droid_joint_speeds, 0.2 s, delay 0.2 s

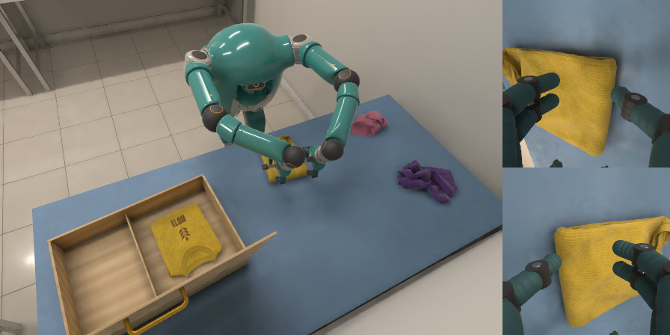R joints 117 32 -82 55 -64 103 52, 534 -40 82, -42 1 -91, -91 4 42, 50, tips 0 -33 146, 12 33 147, -12 34 147. L joints 125 37 -102 57 -50 97 36, 544 94 83, -42 1 -91, 91 -7 -42, 50, tips 0 33 146, 12 -34 147, -12 -35 147. Torso joints 385. Base. Camera 1104 -397 1030, -53 23 -82, 33 94 5

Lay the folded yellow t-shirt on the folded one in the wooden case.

[-0.06, -0.11, -0.02, -0.20, -0.01, 0.02, -0.12, 0.73, 0.000, 0.034, -0.010, 0.000, -0.024, -0.005, 0.000, -0.019, -0.005, -0.10, -0.12, 0.01, -0.21, 0.02, 0.06, -0.10, 0.72, 0.000, -0.025, -0.005, 0.000, 0.010, -0.005, 0.000, 0.009, -0.005, 0.000, 0.000, 0.000, 0.00]
